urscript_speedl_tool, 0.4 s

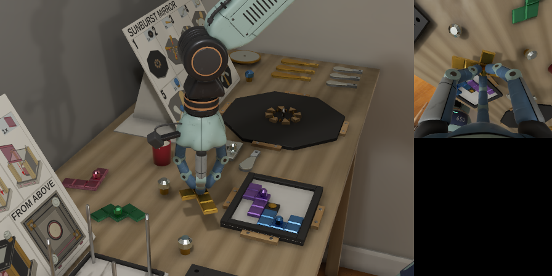R -7 581 894, -1 100 1, -2 -1 100, 10, tips 0 -11 147, 11 7 147, -13 8 146. Base. Camera 671, 0 48 88, 100 -1 0

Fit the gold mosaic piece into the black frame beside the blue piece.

speedl(in_tool([-0.082, 0.006, -0.008, 0.02, 0.01, -1.27]), a=5)
rq_move(255)
set_thumb([0.000, 0.003, -0.002])
set_index([-0.005, -0.003, -0.005])
set_middle([0.006, -0.004, -0.005])
set_base([0.000, 0.000, 0.000])
